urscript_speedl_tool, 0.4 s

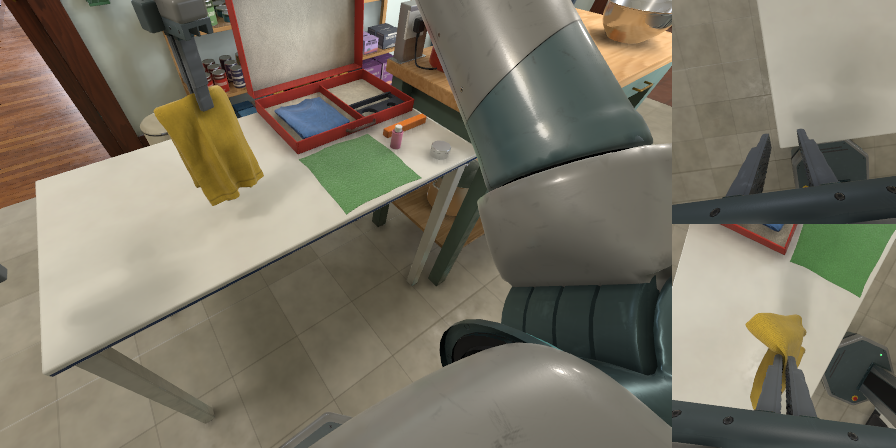R -243 276 530, 0 100 0, 76 0 -66, 7. L -519 385 219, 0 100 0, 83 0 56, 40. Base. Camera 548, 0 76 65, 100 0 0

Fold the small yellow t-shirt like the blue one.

speedl(in_tool([0.026, -0.023, -0.001, 0.02, 0.00, 0.46]), a=5) # right
rq_move(241) # right
speedl(in_tool([0.000, 0.000, 0.000, 0.00, 0.00, 0.00]), a=5) # left
rq_move(175) # left
set_base([0.000, 0.000, 0.000])
